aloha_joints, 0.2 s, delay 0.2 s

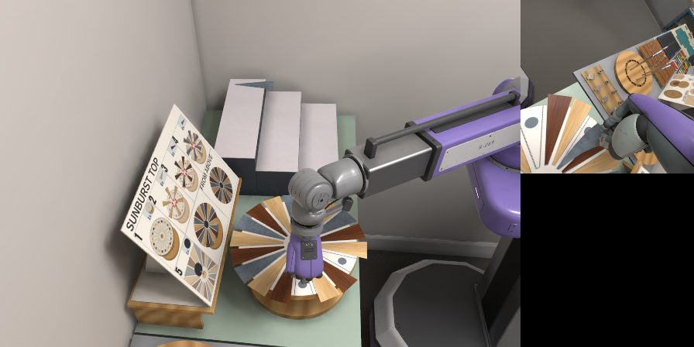R joints -35 95 139 9 -85 -71, 563 372 211, 21 -38 -90, -20 89 -42, 0, tips 15 42 121, 23 53 121, 6 52 123, -8 29 64, -17 31 57. Torso joints 691. Base. Camera 544 1002 1109, 12 -71 -69, -99 -12 -4
[-0.607, 1.651, 0.139, 0.162, -1.476, -1.246, 0.00, 0.015, 0.042, 0.121, 0.023, 0.053, 0.121, 0.006, 0.052, 0.123, -0.008, 0.029, 0.064, -0.017, 0.031, 0.057, 0.691, 0.000, 0.000, 0.000]

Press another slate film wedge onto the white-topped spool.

[-0.629, 1.604, 0.144, 0.160, -1.424, -1.232, 0.00, 0.015, 0.054, 0.116, 0.022, 0.047, 0.119, 0.005, 0.044, 0.119, -0.008, 0.029, 0.063, -0.016, 0.031, 0.058, 0.691, 0.000, 0.000, 0.000]
